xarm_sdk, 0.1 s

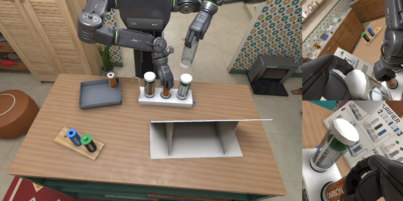R 425 136 122, 0 -1 -100, 87 50 -1, 33, tips 13 14 105, 20 59 105, 5 58 105, -9 34 55, -18 33 50. L 388 219 354, 0 -1 -100, -85 53 0, 49, tips 13 -6 104, 20 -68 105, 5 -68 106, -8 -36 47, -18 -35 43. Base. Camera 1012 85 775, -59 -3 -80, -6 100 2
right.set_servo_cartesian([424.7, 136.4, 121.6, -179.7, 0.2, 120.0])
right.set_gripper_position(343)
right.move_thumb(13.0, 13.7, 104.5)
right.move_index(20.0, 59.5, 105.4)
right.move_middle(5.2, 58.3, 105.4)
right.move_ring(-8.7, 34.2, 54.9)
right.move_little(-18.2, 33.1, 50.0)
left.set_servo_cartesian([387.7, 219.1, 353.6, -179.9, -0.3, -121.9])
left.set_gripper_position(521)
left.move_thumb(12.7, -5.8, 104.4)
left.move_index(19.8, -68.0, 105.3)
left.move_middle(5.4, -67.7, 105.8)
left.move_ring(-8.2, -35.9, 46.7)
left.move_little(-18.3, -35.1, 42.6)
base.move(0.0, 0.0, 0.0)

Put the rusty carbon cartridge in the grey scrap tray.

right.set_servo_cartesian([424.7, 136.4, 124.5, -179.7, 0.2, 120.0])
right.set_gripper_position(166)
right.move_thumb(15.4, 46.5, 94.1)
right.move_index(17.9, 44.6, 100.6)
right.move_middle(4.4, 42.5, 98.5)
right.move_ring(-8.7, 34.2, 52.3)
right.move_little(-17.2, 33.1, 47.9)
left.set_servo_cartesian([387.7, 219.0, 353.9, -179.9, -0.4, -121.9])
left.set_gripper_position(365)
left.move_thumb(14.5, -39.1, 98.3)
left.move_index(18.1, -51.1, 102.3)
left.move_middle(5.7, -52.5, 102.3)
left.move_ring(-8.2, -36.1, 46.5)
left.move_little(-18.1, -35.1, 42.6)
base.move(0.1, 0.1, 0.0)
